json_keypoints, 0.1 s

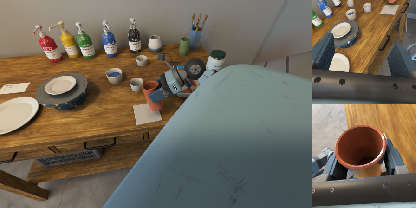R 350 -401 115, 62 60 -50, 60 -78 -20, 61. L 612 89 263, -18 -96 -21, -87 26 -43, 94. Camera 112 -66 497, 38 -56 -74, -83 -56 0
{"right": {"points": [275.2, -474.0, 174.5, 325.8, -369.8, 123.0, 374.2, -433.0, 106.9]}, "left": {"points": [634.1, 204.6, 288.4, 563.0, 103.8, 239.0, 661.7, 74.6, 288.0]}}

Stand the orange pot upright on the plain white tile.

{"right": {"points": [279.9, -464.6, 157.0, 334.0, -360.0, 112.4, 383.9, -416.9, 104.5]}, "left": {"points": [634.0, 204.7, 288.6, 562.9, 103.9, 239.2, 661.6, 74.7, 288.2]}}
